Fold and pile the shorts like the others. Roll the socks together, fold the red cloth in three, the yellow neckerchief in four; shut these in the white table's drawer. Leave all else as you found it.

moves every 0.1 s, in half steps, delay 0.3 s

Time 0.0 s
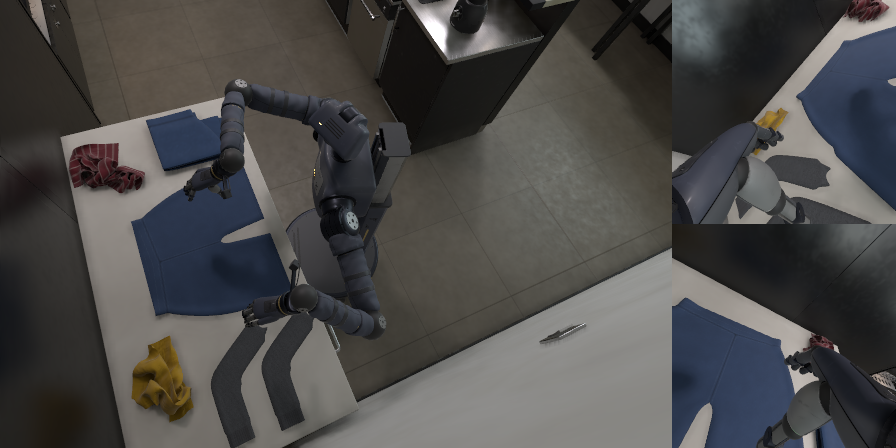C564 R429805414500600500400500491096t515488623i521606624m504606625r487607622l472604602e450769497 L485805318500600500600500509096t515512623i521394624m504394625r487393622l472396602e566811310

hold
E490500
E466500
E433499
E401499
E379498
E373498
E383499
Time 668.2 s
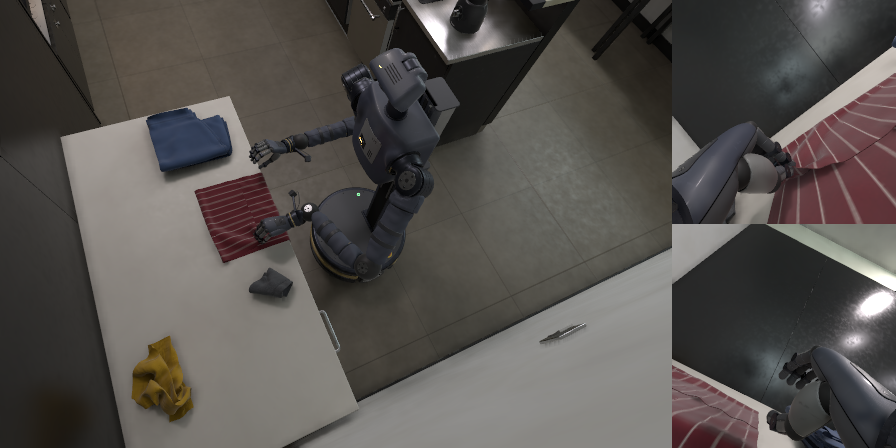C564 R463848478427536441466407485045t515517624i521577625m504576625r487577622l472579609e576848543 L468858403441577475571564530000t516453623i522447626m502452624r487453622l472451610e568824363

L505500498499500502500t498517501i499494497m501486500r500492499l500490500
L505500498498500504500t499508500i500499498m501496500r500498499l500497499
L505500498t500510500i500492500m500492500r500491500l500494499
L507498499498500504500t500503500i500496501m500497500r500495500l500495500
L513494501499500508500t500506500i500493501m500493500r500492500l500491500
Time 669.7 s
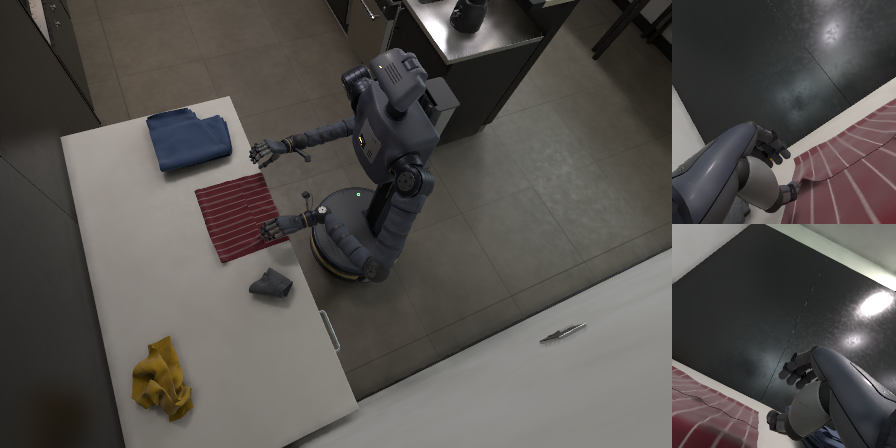C564 R464848478428536441466407485045t515517624i521577625m504576625r487577622l472579609e577848543 L478852404427564475558577525032t515477624i521429626m504430625r487428621l472427609e577825360

R528500505498502506500t500499500i500501500m500501500r500501500l500501500 L558490516495506522500t500504500i500496500m500496500r500496500l500497500e533504494
R533500505497502507500 L563494516494506524500i500497500l500497500e532504496
R534502506499504508500t500498500i500502500m500502500r500502500l500502500 L563498516494506524500t500504500i500496500m500497500r500496500l500497500e531506498
R536506507498504510500 L564506518493506523500m500497500l500497500e531510504
R540510508498506510500t501497500i500503500m500503500r500503500l500503500e538486481 L564512518493504523500t501503500i500497500m500497500r500496500l500497500e529512508
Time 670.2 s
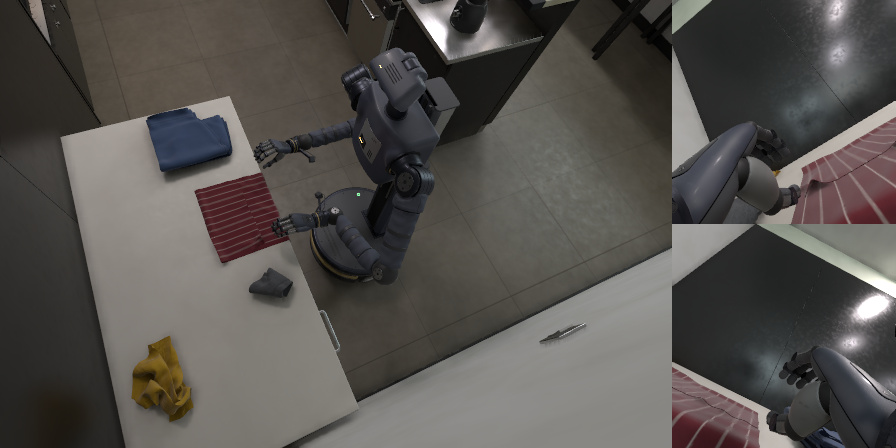C564 R469848479426534442468406486046t515516624i521578625m504577625r487578622l472580609e583846541 L489848407418551476547586520041t515481624i521425626m504425625r487425621l472422609e585826358

R544518510495506511500e536484487 L566520519493504523500t501503500i500497500m500497500l500497500e527516514
R545528511495506513500t500497500i500503500m500503500r500503500l501503500e528488490 L564528518491504522500t500504500i500496500m500497500r500497500l500497500e522518516
R536534508496504514500e512494497 L548536514491502520500m500497500r500497500l500497500
R523538503497504512500t500497500i500503500m500503500r500503500l500502500e495502502 L530540506493502517500t500503500i500497500m500497500r500497500l500497500
R513548501495502511500e477510512 L514548504494502515500t500502500
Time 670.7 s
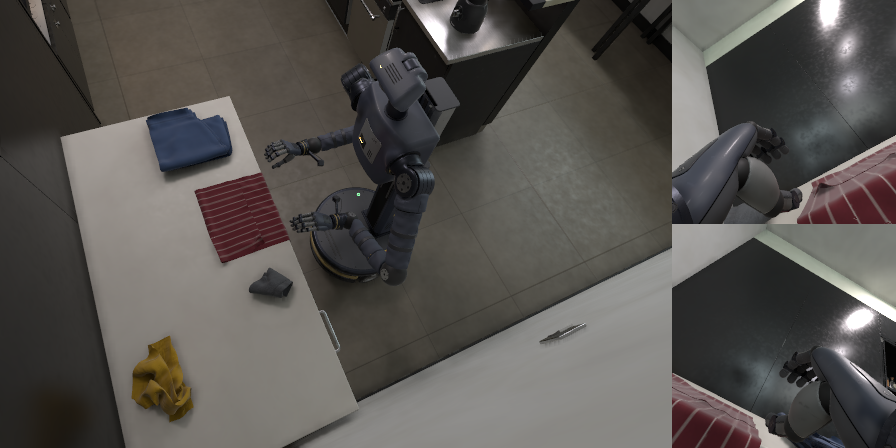C564 R480850481420524445477403491053t515513624i521581625m504581625r487582622l472584609e595842535 L508850413407529478527596512052t515486624i521420626m504420625r487419621l472417609e594830360

R506556500496500509500t500497500i500502500r500502500l500502500e464516518 L508558501495500513500t500502500i500498500m500498500r500498500l500498500
R503556499497500507500e460516518 L504556502496500509500t500502500
R503552499498500506500i500501500m500501500r500501500e461514514 L502550501498500506500m500498500r500498500
R503542499498500504500e467512510 L503542499498500504500i500499500m500499500
R500530500498498504500e474508506 L501532498499498502500
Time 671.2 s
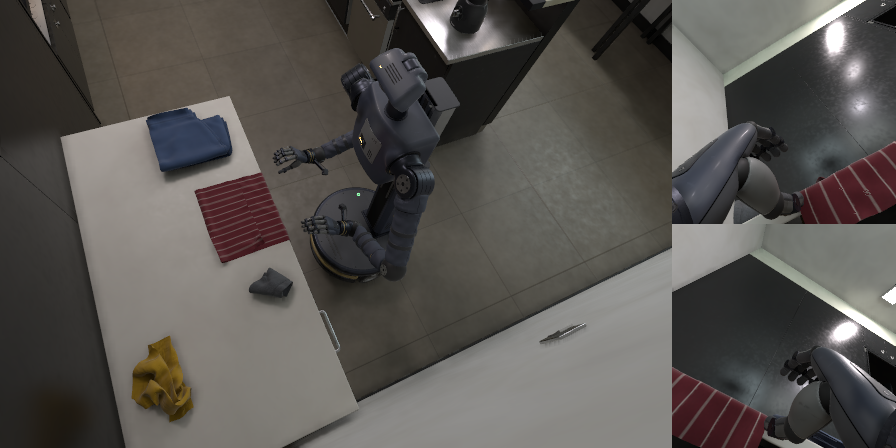C564 R485862482417513446488401494060t515509624i521584625m504584625r487585622l472587609e589845538 L514862414403513478512599505059t515490624i521416626m504416625r487416621l472413609e593836368

R499516502e485504505 L500516500
R500506500e495502502
L500500500500500500500
hold
Rt500499500i500501500m500501500r500501500l500501500 L498500499t500501500i500499500m500499500l500499500
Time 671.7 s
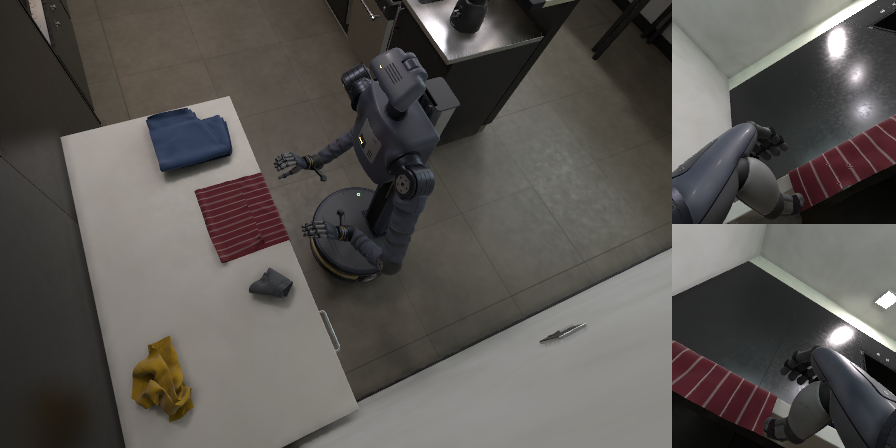C564 R485870482417510445491400496062t515509624i521585625m504585625r487585622l472587609e583847539 L514870414403510477509599504061t515491624i521415626m504415625r487414621l472412609e592839372

R497502497499500502500 L496504498498500504500
R493506495498500506500t500498500i500503500m500503500r500503500l500502500e478506500 L492506499497500507500t500503500i500498500m500498500r500498500l501498500
R490510492495500511500t500498500i500502500r500502500e464512498 L488508497495500511500i500498500
R487512490494500515500t500496500i500503500m500503500r500503500l500503499e456516492 L484510496495500513500t500504500i500496500m500496500r500496500l500497499e493514523
R482512486493500517500i500503500m501503500r500503500e445518487 L478512495494500515500e495518533
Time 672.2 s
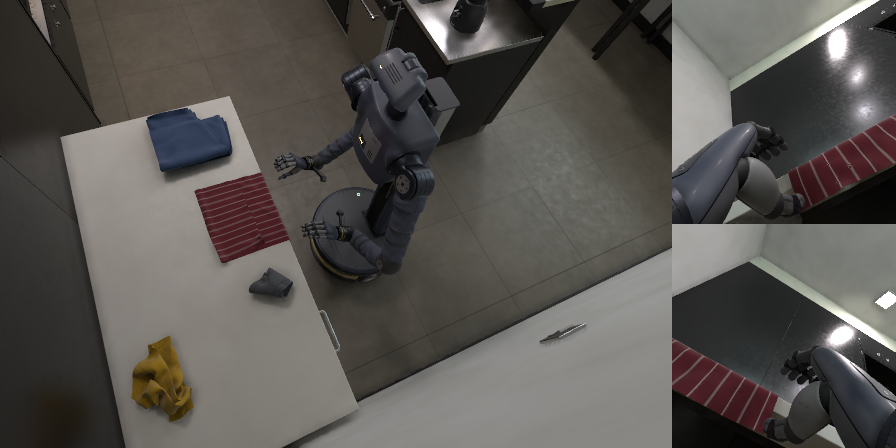C564 R485871482417509445492400496063t515508624i521586625m504586625r487586622l472589609e583847539 L514871414403508477508600504063t515492624i521414626m504414625r487414621l472411609e592839372

R478512486493500517500t500497500i500503500m501503500r500503500l500504499e436516486 L476514494493500517500t500504500i500496500m500496500r501496500l500497499e493520538
R476512485493500517500t500497500i500503500m500503500r500503500l500503499e438514478 L475512492493500517500m500497500r501497500l500497499e483516536
R475510487494500515500t500496500i500503500m500503500r500503500l500503499e444512472 L476510490494500515500t500504500i500497500m500497500r500496500l500497499
R474506489495500513500i500503500m500503500r500503500 L474506489494500515500
R475502487495500513500t500497500i500503500m500503500r500503500l500502499 L474504489495500513500t500503500i500497500m500497500r500497500l500498499
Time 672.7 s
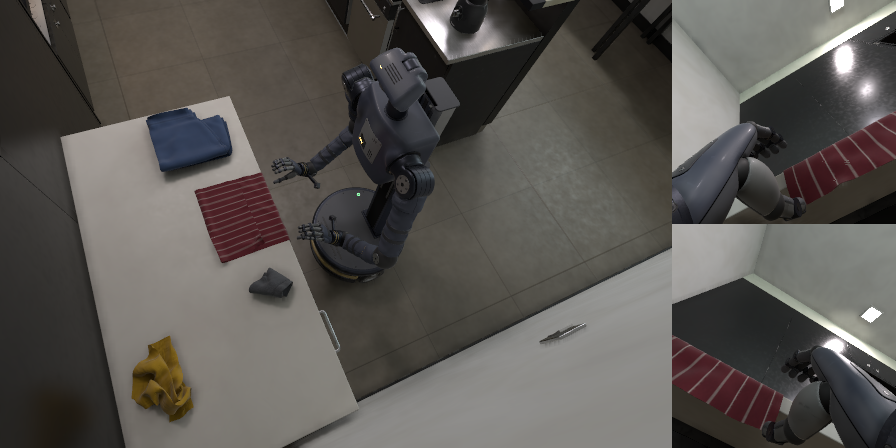C564 R481873479417494445506400503072t515504624i521590625m504590625r487591622l472592608e570851537 L509873413403494477494600498073t515497624i521409626m504409625r487409621l472407608e589843379

R475502487495500511500 L472502488493500510500
R472502488496500509500 L472500488494498508500r500499500
R471500488498500506500 L472500488498498506500
R471498488498500504500 L471498488500500504500t500499500m500501500r500501500
R474496489 L474498489i500501500
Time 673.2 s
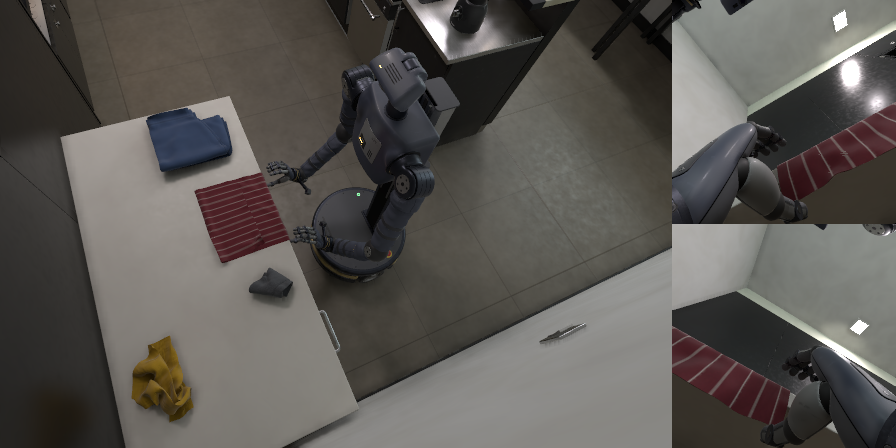C564 R474874475418481446518402508080t515499624i521594625m504594625r487595622l473594607e556853529 L502874410404481478482598492081t515501624i521405626m504405625r488405621l473406607e582845387

R480496491t500503500i500497500m500497500r500497500l499500500 L480496491t500497500i500503500m500503500r500503500l500501500
R489496495t501509501i500496501m500498500 L489494495t501490501i500504500
R494494498t500504500i500497500m500497500l500498501 L494494498t500497500i500502500m500503500r500503500l499502501
R498492499t500507500i500497500m500498500r500497500 L500492500t500494500i500502500r500503500
R500490500t501518499i499490500m500494500r500495500l500498501 L500490500t500483499i499509500m500506500r500505500l499501500
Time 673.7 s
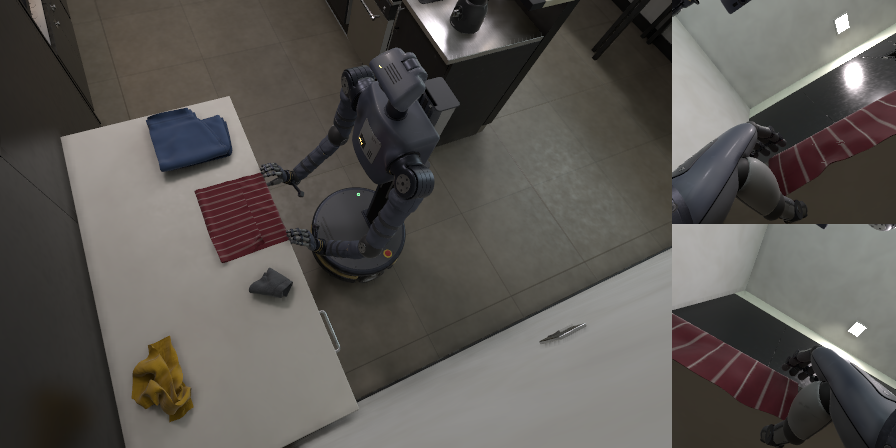C564 R467873473419478446520403509075t515502624i521592626m504593625r487593622l472592608e547853524 L495873407405478478479597492075t515498625i521408626m504408625r488407621l473409609e576845390

R500490500t500502500i500496500 L500492500t500498500i500504500m500505500
R502492501499500502500t500505500i500497500r500493500l500495500 L500492500t500500499i500504500m500505500r500505500l500504500
R506496502t499495500i500499500m500496500r500496500l500497500 L504494502t500505500i500502500m500503500r500504500
R509496504t499500500i500497500m500496500r500497500l500498500 L509496504t500499500i500503500m500504500r500504500l500504500
R518498508t500499500i500496500m500495500r500497500l500498500 L520500509t500499500i500499500m500500501r500505500l500504500
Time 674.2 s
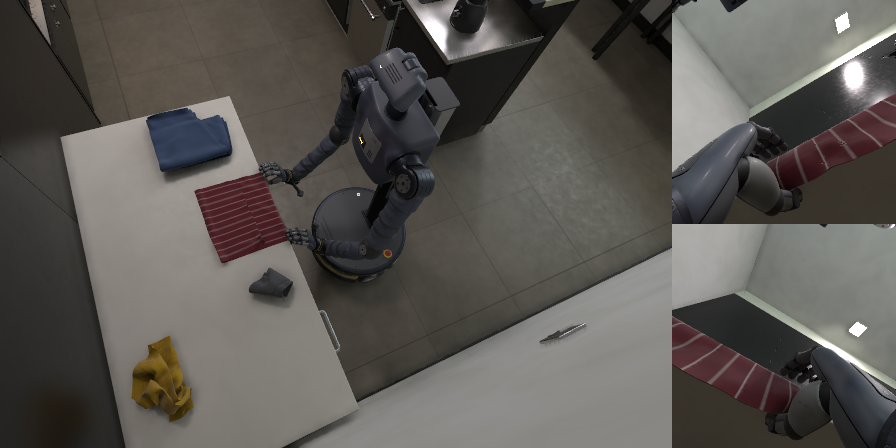C564 R467871472419478446521403509059t515512625i521585626m504587625r487587622l472588609e548853525 L495871407405478478479598492060t515489625i521414626m504414625r488413621l472412609e577844388

R528498512t500508499m500499499r500496500l500496500 L529500512t500490500i500504500m500502500r500505500l500504500
R529498512t500502500m500497500l500497500 L529498512t500498500i500503500m500503500r500503500l500503500
R524496510501500498500t500507499i500496499m500497499r500494500l500494500 L524494510t500496500i500504500m500505500r500505500l500504500
R518494510502500496500t501519496i500488498m500492499r500494500l500494500 L518492508499500497500t500498500i500505500m500505500e523500488
R517490507502500496500t500503500i500495500m500495500e523496527 L517492507502500496500t500496500i500505500m500505500r500504500l500504500
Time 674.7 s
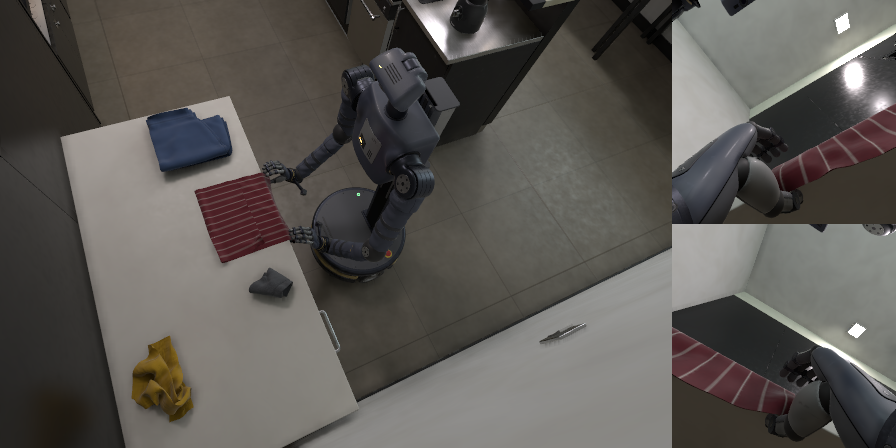C564 R471870474419478446521403509051t515516624i521581626m504582625r487581622l473583609e552853527 L500871409405478478480598492053t515485624i521418626m504417625r488420621l472418609e579845386

R515490506502500496500i500498501m500496501e518496529 L515490506502500496500i500505500m500505500
R511492505502500496500t500501500i500498500m500499500r500495500l500496500e515496526 L511490505502500496500t500490498i500505499m500503499r500504500l500504500
R507494503502500496500t501513498i500492499m500498500l500496500e509496521 L506494502502500496500t500498500i500503500m500503500r500502500l500501500
R504494502t500498501i500499500r501500500l500499500e504496517 L504496502t501491498i500506499m500503499r500506500l500505500
Ri500503501r500502500l500502500e501498509 L502496501501500498500t500503501i500500501m500501500r500499500l500499500
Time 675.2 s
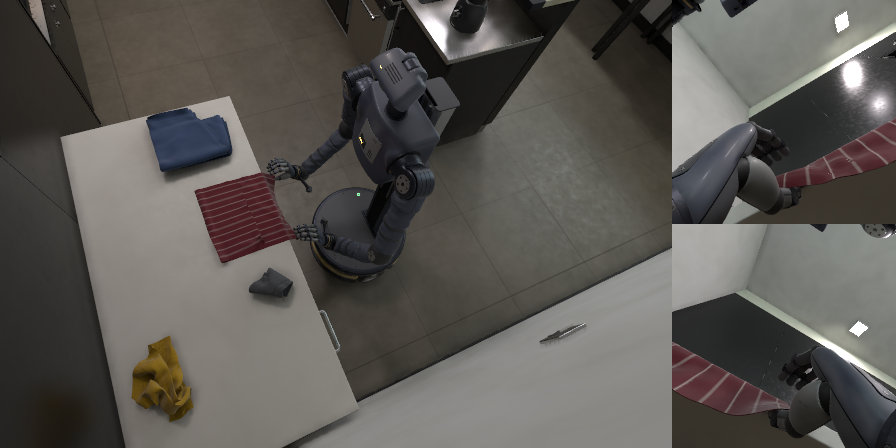C564 R476869476418481446518402507038t515521624i521574626m504575625r487575622l472577609e559853533 L504868411404481478482598492041t515481624i521425626m504425625r488425622l472423609e584844383

Li500499500r500499500l500499500
Ri500502500 L500500500
hold
Lt500501500
hold
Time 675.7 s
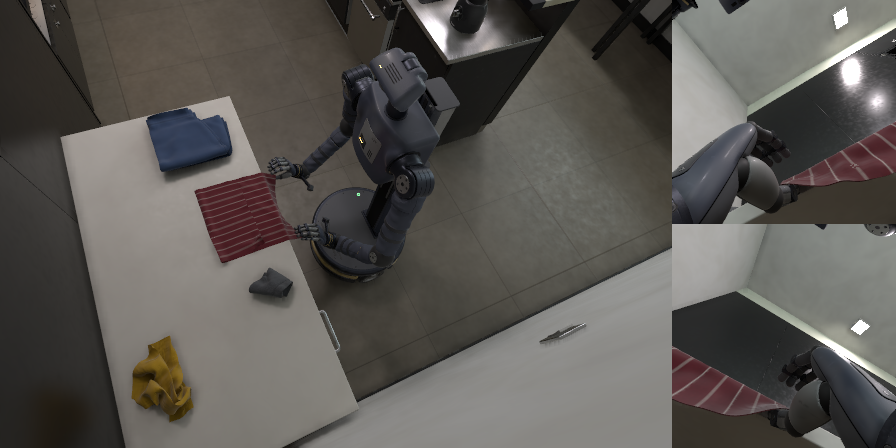C564 R477868477418482446517402507038t515521625i521573626m504573625r487574622l472576609e560852537 L505868411404483477484599493036t515478624i521427626m504427625r488427622l472425609e586843381

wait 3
R502498501502500496500t500502500i500497500m500498501r500498500l500498500 L502498501501500498500t500498500i500502500m500502500r500502500l500502500
R502496501503500493500t501509498i500496499m500499500r500495500l500494500e507496520 L502496501502500494500t500492499i500504500m500501500r500505500l500505500
R504496502503500493500t500504500i500497500m500497500r500496500l500497500e504494526 L502496501503500493500t500497500i500503500m500502500r500503500l500504500
R502496501502500494500t500507499i500497500r500495500l500495500e503496523 L502496501503500493500t500494499i500503499r500505500l500505500
R502498501502500494500t501517495i500491498m500495498e506496516 L502498501502500494500t502482495i500510498m500506499r500504500l500504500
R502496501502500494500t500503500i500495500m500495500r500496500l500495500 L502498501502500494500t500497500i500504500m500504500r500505500l500504500
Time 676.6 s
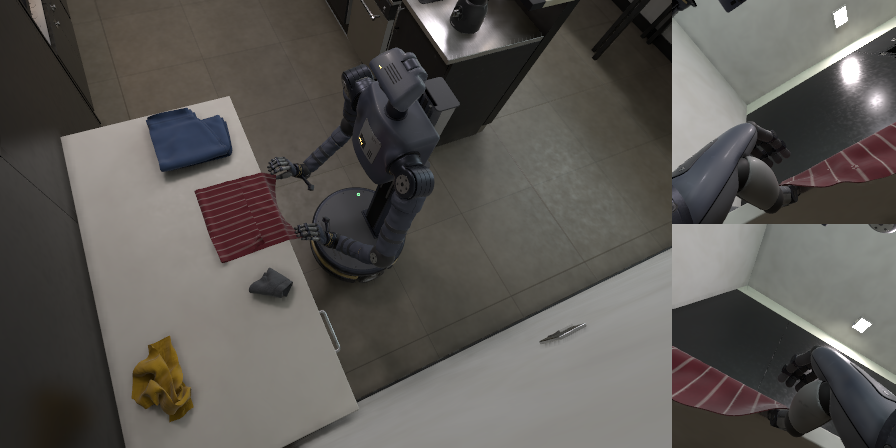C564 R477868477417485446514401506034t515523624i521571625m504572625r487572622l472573609e561852538 L505867411404485477486599494034t515477624i521429625m504428625r488429622l472426609e587843380

R502498501502500494500i500497501 L502496501502500494500t499501501m500504500l500503500
R500498500502500496500t499495503i500499501m500497501r500496500l500496500 Lt499504503i500501501m500503501r500504500l500504500
R500498500502500496500t500500501i500497500m500496500 L500498500502502496500i500503500m500504500
R500498500502500496500t500503500i500495500m500495500r500495500l500496500 L500500500502500496500t500497500i500504500m500504500r500504500l500504500
R502500501502500496500t500504500m500495500 L501498498502500496500t500496500i500504500m500505500l500503500
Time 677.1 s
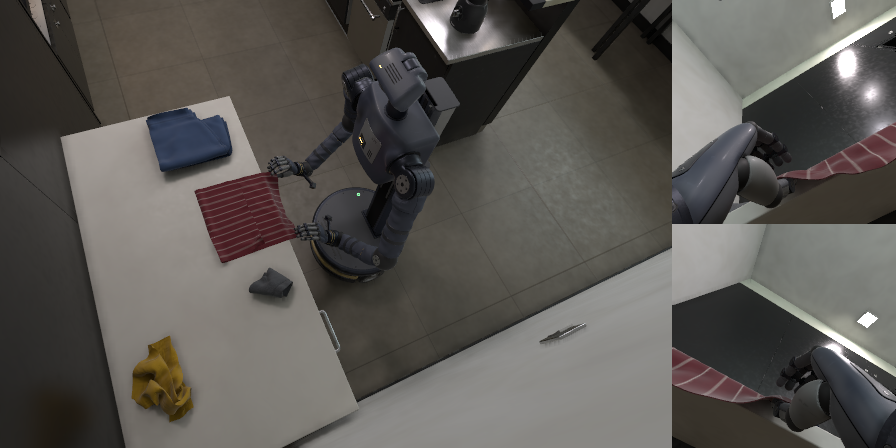C564 R477867477417491445508400503020t515531624i521564625m504566625r487565622l472567609e563850543 L506867411403492477492600496020t515469624i521435625m504433625r488436622l472433609e589842377

R500500500502500496500t500504500i500495500m500496500r500495500l501495500 L500498500t500495500i500504501r500504500l500505500
R500498500t500504500m500496500 L500500500502500496500i500504500m500504500r500503500l500503500
R500498500501500498500t501509497i500494498m500498499r500494500l500494500 Lt500495498i500503499m500501499r500505500l500505500
R500500500502500496500t500502500i500497500m500497500r500496500l500497500 L498500499501500498500t502481493i500510496m500506498r500505500l500505500
Rt499502500i500496500m500496500r500494500l500495500 L498498499t500496500i500504500m500504500r500505500l500505500
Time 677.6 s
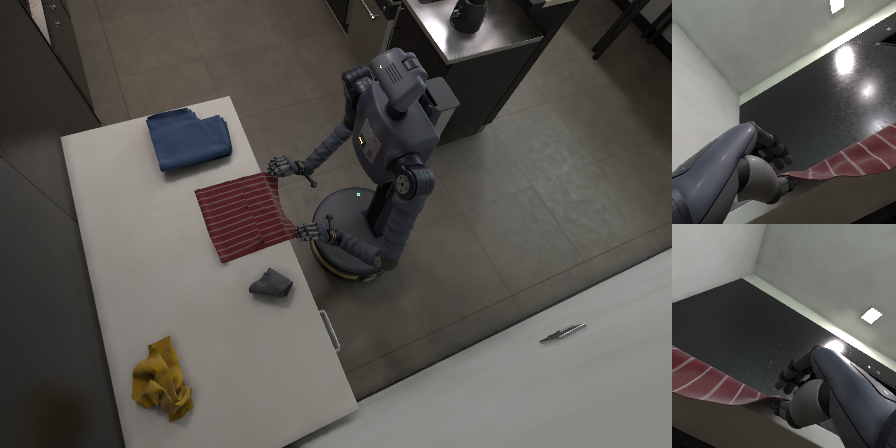C564 R477867477417494445505400502010t515534624i521559626m504560625r487559622l472562609e564850544 L506867411403494477495600498011t515466625i521440625m504439625r488440622l472439609e590841376

Rr500494500l500494500 Lt499501502m500503501r500505500l500505500
Rt500503500i500495500m500496500r500494500 Lt499507502i500497501m500502502r500505500l500505500
Rt500504500m500496500l500495500 Lm500504501r500505500l500505500
Ri500494499m500495500 Lm500505500r500504500
Rt500506500i500494498m500495500 Lm500506500
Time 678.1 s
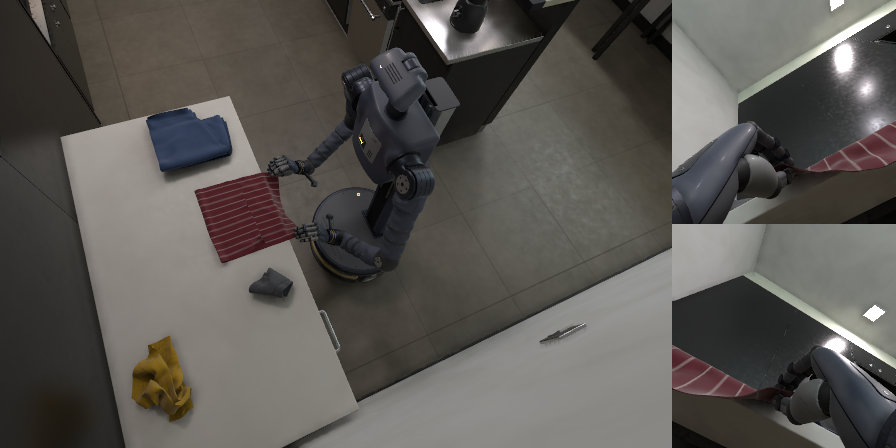C564 R477867477416496445503400501000t515538624i521553625m504554625r487550622l472553610e565850545 L505867411403496477496600498000t515460624i521445626m504445625r488448622l472447609e590841376

Rt500504500m500494500 Lt501494498i500504499m500502499r500499500l501499500
Rt502521492i498488495m500495497 Lt503477491i499513495m500505496r500499500
Rt506538481i497480490m501490494 Lt505463481i498520491m501508494
Rt508549471i496475486m501487492 Lt506461477i498520490m501511494
Ri497475486 Lt506463477m501511494
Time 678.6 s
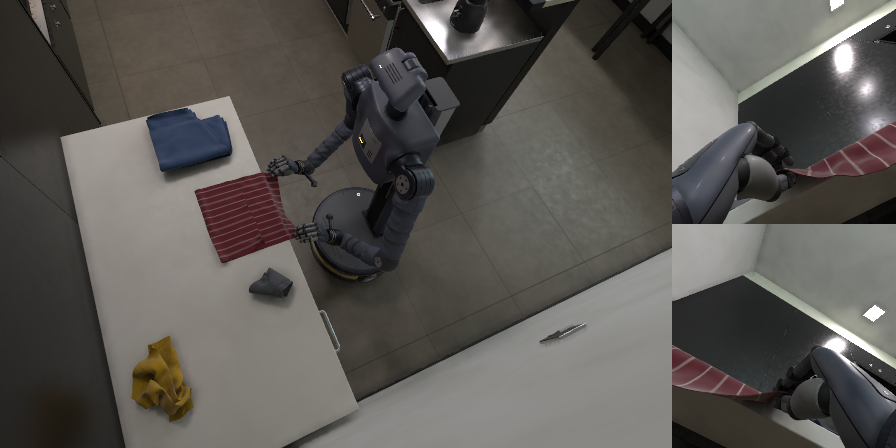C564 R477867477416496445503400501000t514537626i522549625m504550626r487547622l472549610e565850545 L505867411403496477496600498001t515463624i521443626m504451626r488453622l472451609e590841376

Rt508546472
Li498521490m501511494r500501500l500501500
hold
hold
hold
